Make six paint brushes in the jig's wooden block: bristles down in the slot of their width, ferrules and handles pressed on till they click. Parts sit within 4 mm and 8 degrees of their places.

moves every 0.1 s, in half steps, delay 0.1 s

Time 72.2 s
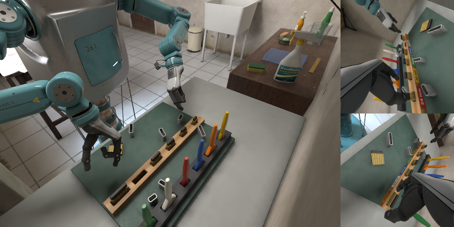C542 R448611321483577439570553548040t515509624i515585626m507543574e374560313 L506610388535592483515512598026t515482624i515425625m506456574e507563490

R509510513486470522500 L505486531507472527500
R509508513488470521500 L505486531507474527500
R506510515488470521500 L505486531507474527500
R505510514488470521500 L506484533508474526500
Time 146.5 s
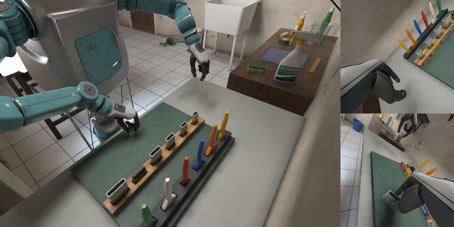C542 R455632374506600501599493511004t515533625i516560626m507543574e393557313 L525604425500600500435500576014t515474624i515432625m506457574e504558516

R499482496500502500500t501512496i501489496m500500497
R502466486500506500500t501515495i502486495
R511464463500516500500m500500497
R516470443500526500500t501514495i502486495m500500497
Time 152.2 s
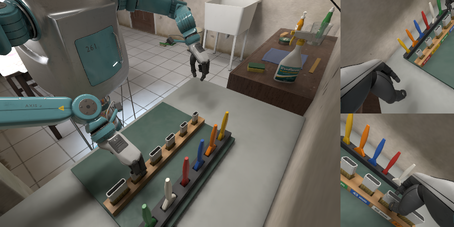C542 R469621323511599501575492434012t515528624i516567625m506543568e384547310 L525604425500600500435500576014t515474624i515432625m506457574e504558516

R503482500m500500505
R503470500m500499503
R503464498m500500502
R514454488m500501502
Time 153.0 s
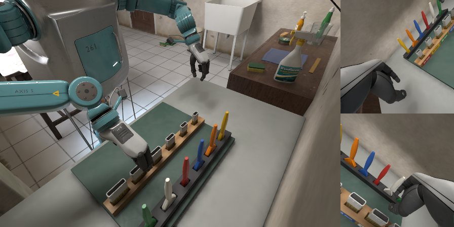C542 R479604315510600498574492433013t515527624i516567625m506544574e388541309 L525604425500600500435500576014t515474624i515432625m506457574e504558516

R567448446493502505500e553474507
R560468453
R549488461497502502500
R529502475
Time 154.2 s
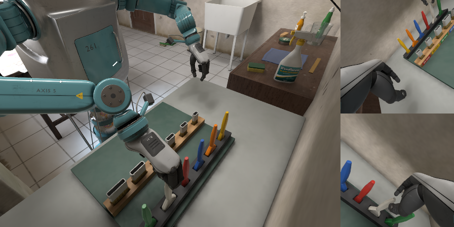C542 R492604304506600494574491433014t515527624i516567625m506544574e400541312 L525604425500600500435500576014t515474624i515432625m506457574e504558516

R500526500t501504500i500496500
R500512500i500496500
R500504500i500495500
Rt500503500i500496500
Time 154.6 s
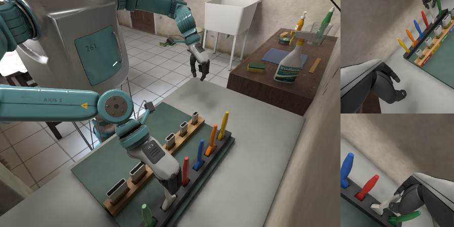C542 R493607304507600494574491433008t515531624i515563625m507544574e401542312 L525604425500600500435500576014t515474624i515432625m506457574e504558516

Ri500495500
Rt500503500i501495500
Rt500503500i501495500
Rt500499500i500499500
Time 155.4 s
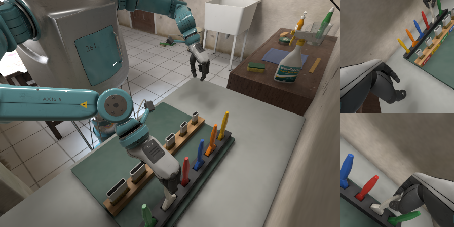C542 R493605304507600494574491433002t515534624i517556625m507544572e401542312 L525604425500600500435500576014t515474624i515432625m506457574e504558516

R498464501t501515495i502486495m500500497
R493452505m500500497
R486442512m500500497
R466444531t502514495m500500497
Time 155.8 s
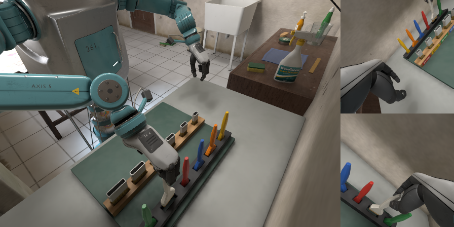C542 R491596305507600494574491433001t515534624i517556625m507544568e398537311 L525604424500600500435500576014t515474624i515432625m506457574e504558516

R445454548
R434462556m500500497
R434466556e449484494
R443474552m500500497e464486498
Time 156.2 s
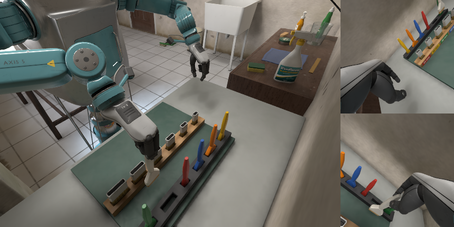C542 R478587316507600494574490433001t515534624i517556625m507544565e388534309 L525604425500600500435500576014t515474624i515432625m506457574e504558517

R452484543e473492499
R466502528
R480516517
R493514507
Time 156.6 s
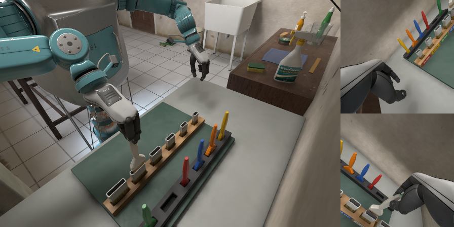C542 R471586322507600494573491433001t515534624i517556625m507544563e383534309 L525604425500600500435500576014t515474624i515432625m506457574e504558517

R498506504501498502500
hold
hold
R499502498500506500500
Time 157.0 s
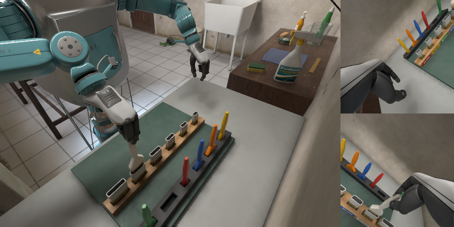C542 R470587323506600494574491433001t515534624i517556625m507544563e383534309 L525604425500600500435500576014t515474624i515432625m506457574e504558517

R498506497500510500500
R499508498
R499510498
R500510500
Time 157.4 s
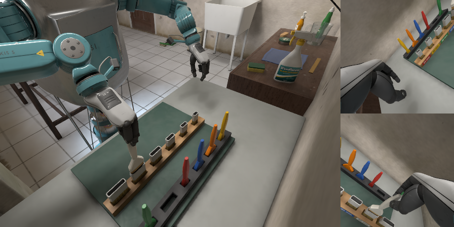C542 R470588322506600494571491430001t515534624i517556625m507544563e384534309 L525604425500600500435500576014t515474624i515432625m506457574e504558516

R500510500
hold
Rt503514496m500501499
hold
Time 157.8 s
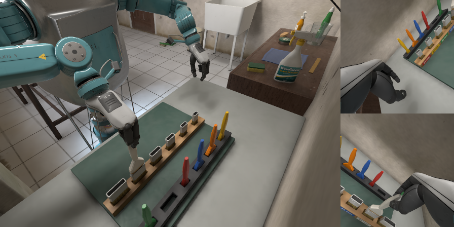C542 R470590322506600494571491430001t515534624i517556625m507545563e384535309 L525604425500600500435500576014t515474624i515432625m506457574e504558516

hold
R500512500
R500524500t504524490i504477489m500500501
R500532500t505536481i507466479
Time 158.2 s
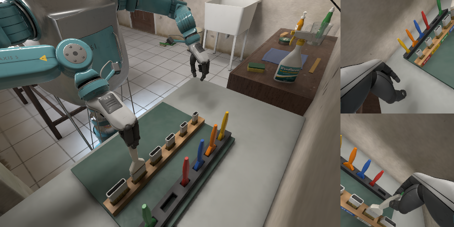C542 R470592322506600494571491430001t516535624i516556625m507545563e384536309 L525604425500600500435500576014t515474624i515432625m506457574e504558516

R498538501t506537481i508464478
R497538500t506535481
R494532499t505534482
R496504498
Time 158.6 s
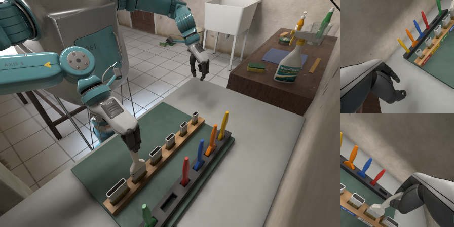C542 R470594323507600494571490430001t516536623i516557625m507545563e385537309 L525605425500600500435500576014t515474624i515432625m506457574e504558517

R497486500
R499470498
R500462500
R498474501
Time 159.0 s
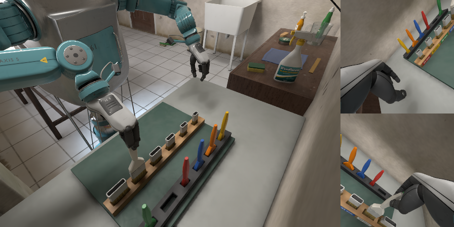C542 R470589322506600494571492430001t516535623i516557625m507545563e384535309 L525604424500600500435500576014t515474624i515432625m506457574e504558516

R500490500
hold
hold
R501500502499498498500
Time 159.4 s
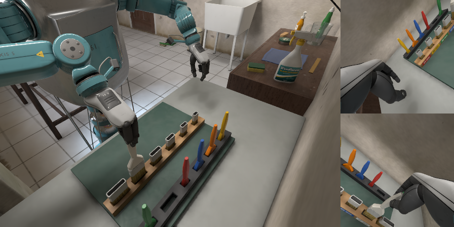C542 R470588322506600494571492430001t516535623i516557625m507545563e384535309 L525604425500600500435500576014t515474624i515432625m506457574e504558516

R498502501498494497500
R498504501
R500508500
R502520499
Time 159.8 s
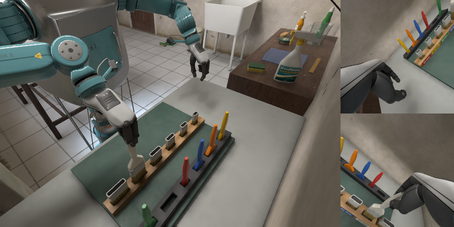C542 R470589323508599493573490432001t516535623i516557625m507545563e383536309 L525604425500600500435500576014t515474624i515432625m506457574e504558516

R500530500t504528487i506471485m500500499e506504501
R500528500t501510497i502489496m500500499
R500516500t500499500i500501500m500500501
Rt500499500i500501500m500500501
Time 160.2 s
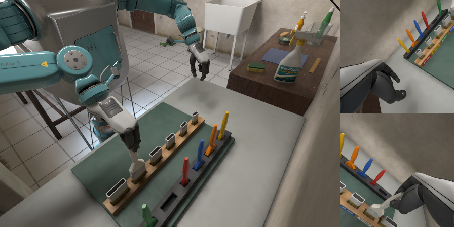C542 R470594322508599493573490432003t515534624i516558626m507545563e383537309 L525604425500600500435500576014t515474624i515432625m506457574e504558516

Rt500498500i500501500
Rt500498500i500501500
Rt500495500i499505500m500499502
Rt500494500i499507499m500500503
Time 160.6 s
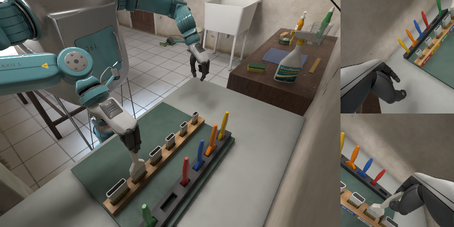C542 R470594322508599493573490432007t515531624i516561626m507545564e383537309 L525605425500600500435500576014t515474624i515432625m506457574e504558516

Rt500496501i500505500m500499504
Rt500499501i500502500m500497505
Rm500498505
R500492500t500501500
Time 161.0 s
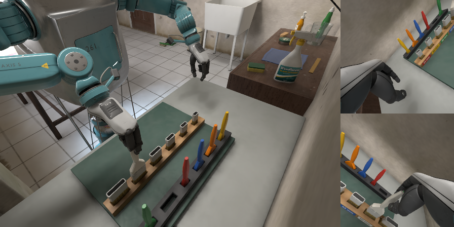C542 R470594323508599493573490432012t515527625i515566625m507542570e383537309 L525604425500600500435500576014t515474624i515432625m506457574e504558516

R498482501
R498472501m499500502
R498466501m499500502
R501452494
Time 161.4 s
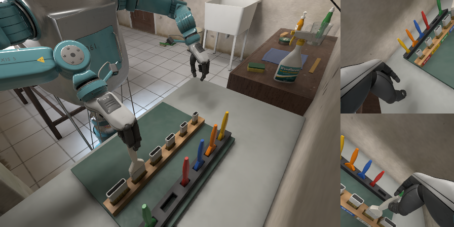C542 R470589323508599493573490432011t515528624i515566625m506542572e383535309 L525604425500600500435500576014t515474624i515432625m506457574e504558517

R504438488t500499500i500501500m500501502
R513458462t500498500
R522496431501500502500i500501500
R529530412e503502500
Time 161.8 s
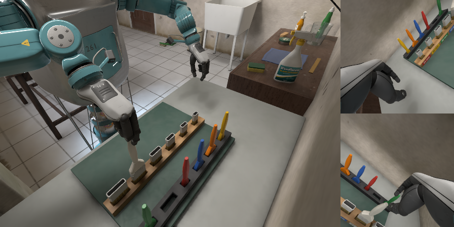C542 R472581315507600494573490432014t515527624i515567626m506543574e381533309 L525604425500600500435500576014t515474624i515432625m506457574e504558517

R529546412e507508500
R527548416
R526550418500500500500
R524546432
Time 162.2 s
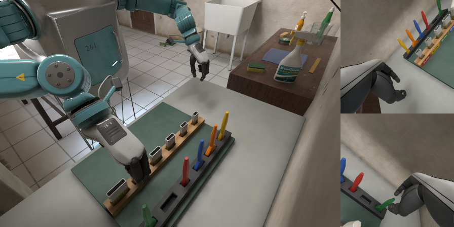C542 R478591297507600494573491432014t515526624i515567626m506543574e384535309 L525605425500600500435500576014t515474624i515432625m506457574e504558516

R516542450
R509528472
hold
hold
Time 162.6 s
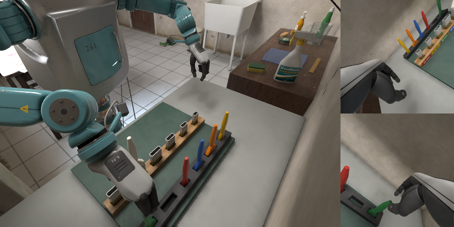C542 R481597289507600494573491432014t515526624i515567626m506543574e387538309 L525604425500600500435500576014t515474624i515432625m506457574e504558516

hold
R500524500
R499544498
R497548500
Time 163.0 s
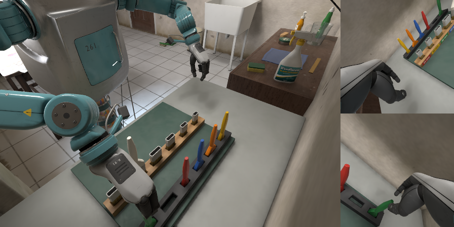C542 R481601289507600494573491432014t515526624i515567626m506543574e388539309 L525604425500600500435500576014t515474624i515432625m506457574e504558516

R498540501500498500500t500504500i500497500
R500526500t500506500i500495500
R500512500i500495500
R500504500t500505500i500494500
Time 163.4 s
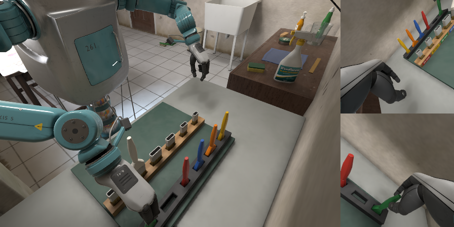C542 R481607289507600494574491433007t515531625i516563626m506543574e388542310 L525604425500600500435500576014t515474624i515432625m506457574e504558516

Rt500505500i500494500
Ri501494500
hold
Rt500506498i501493498m500500499
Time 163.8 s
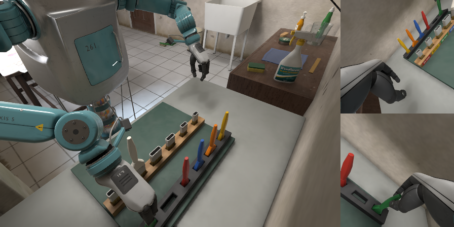C542 R481607289507600494573491433002t515534625i516559626m506543574e388542310 L525604425500600500435500576014t515474624i515432625m506457574e504558516

Rt501512496i502488495m500500497
Rt501516494i502484493
R500490500i502485494m500500497
R500478500t502516494i503485494m500500497e499484498
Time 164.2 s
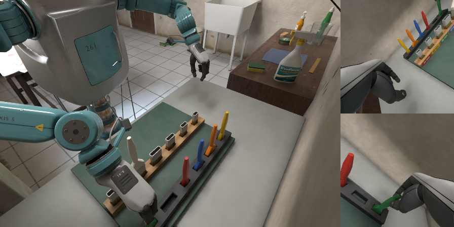C542 R481607289507600494574491433001t515535624i516557625m506544571e388541310 L525604425500600500435500576014t515474624i515432625m506457574e504558516

R500466500m500500497
R500458503m500500497
R505446521
R511442544m500500497
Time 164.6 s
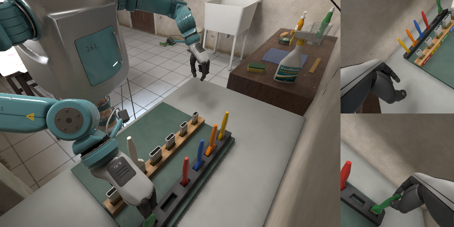C542 R481598291507600494573491433000t515535624i517557625m506544568e387538309 L525604424500600500435500576014t515474624i515432625m506457574e504558516

R519454572
R523472596m500500497
R525478607e543486506
R525480609e553484509
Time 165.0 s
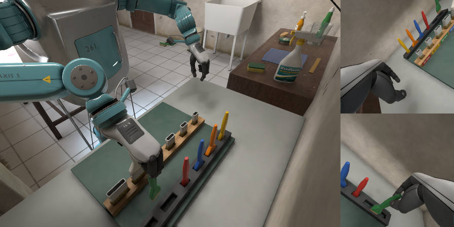C542 R485590310507600494573491433000t515535624i517557625m506544565e393535310 L525604425500600500435500576014t515474624i515432625m506457574e504558516

R525482609m500501498e557486512
R527482608e562486515
R527480608500498500500
R525482607
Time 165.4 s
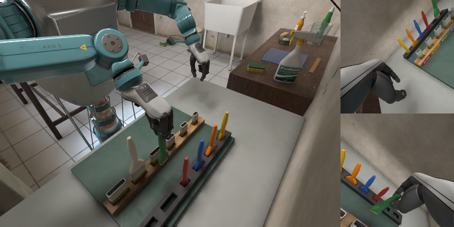C542 R490586333507600494574491433001t515535624i517557625m506545563e406532314 L525604424500600500435500576014t515474624i515432625m506457574e504558516

R521486597
R521490583
R514506559e542494522
R508518533e527502515
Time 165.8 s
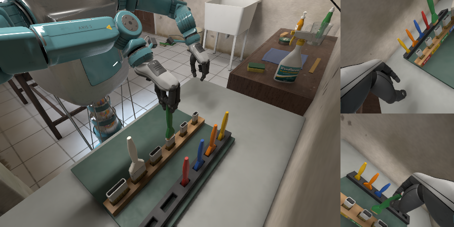C542 R494585350507600494574491433001t515535624i517557625m506545563e419531320 L525604425500600500435500576014t515474624i515432625m506457574e504558516

R502516513t503516495
hold
R500500500
hold
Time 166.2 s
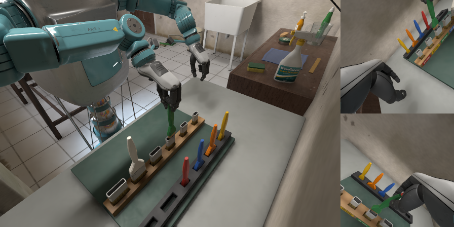C542 R495587352507600494574491433001t516535624i517557625m506545563e421532320 L525604425500600500435500576014t515474624i515432625m506457574e504558516

hold
R497502500501506502500
R496506501501510504500
R497508500500508503500
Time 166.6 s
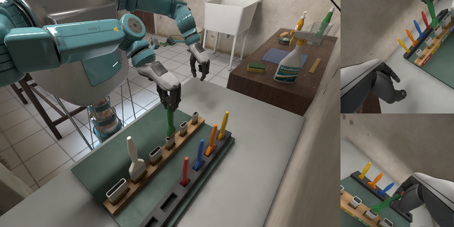C542 R494587352505600494572492431001t516535624i517557625m506545563e422532321 L525604425500600500435500576014t515474624i515432625m506457574e504558517

R500510500
R500510500
R500508500
R500506500
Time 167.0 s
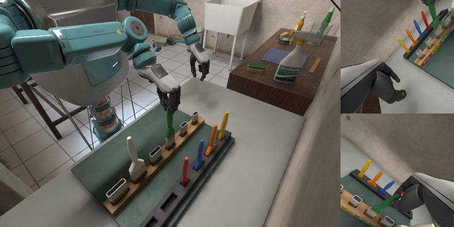C542 R494589352505600494571492430001t516535624i517557625m506545563e422533321 L525604425500600500435500576014t515474624i515432625m506457574e504558516

hold
hold
hold
R500510500t504526489i503475489m500500501
R500522500t506537480i506464479
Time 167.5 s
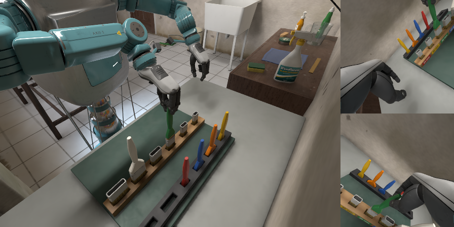C542 R494590352505600494571492430001t516535624i517557625m506545563e422534321 L525604425500600500435500576014t515474624i515432625m506457574e504558516

R500532500t507538479i507463478
R500536500
R497536500t505537480i508462477m500500499
hold
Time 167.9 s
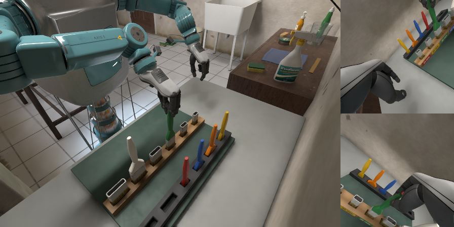C542 R495592352507600493570490430000t515537623i516558626m506545564e422536321 L525604425500600500435500576014t515474624i515432625m506457574e504558516

R496518498
R496498498e501490502
R497482500e497482500
R498470501e498480501
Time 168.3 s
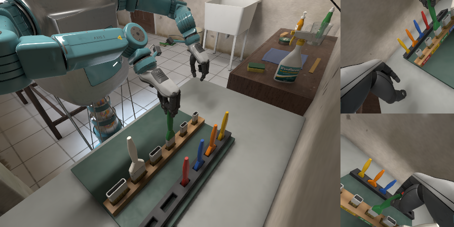C542 R494592352505600494571492430000t515537623i516558626m506545563e422534321 L525605425500600500435500576014t515474624i515432625m506457574e504558516

R498476501
hold
hold
hold
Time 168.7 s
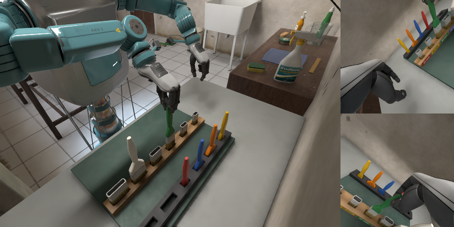C542 R494588352505600494571492430000t515537623i516558626m506545563e422532321 L525604425500600500435500576014t515474624i515432625m506457574e504558517

R500508500500498500500
R500518500500496500500t504529487i506470485
R500520500t501510497i502489497
R499514498500498500500t500499500i500501500
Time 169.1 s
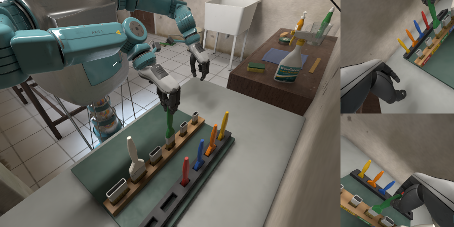C542 R494590352505600494572492431000t514537624i516558626m506545563e422534321 L525604425500600500435500576014t515474624i515432625m506457574e504558517

R498508501t500499500i500501500
Rt500499499i499501499
R500500500t500499499i499502499
Rt500495500i499505500m500500502
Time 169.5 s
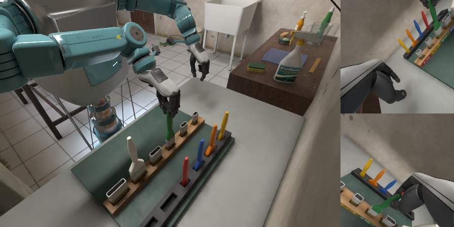C542 R494592352505600494572492431004t514534624i515560626m506545563e422534321 L525604425500600500435500576014t515474624i515432625m506457574e504558516

Rt501492501i500507500
Rt501494501i500504500m500499507
Rt501497501m500499504
R500498500m500499507
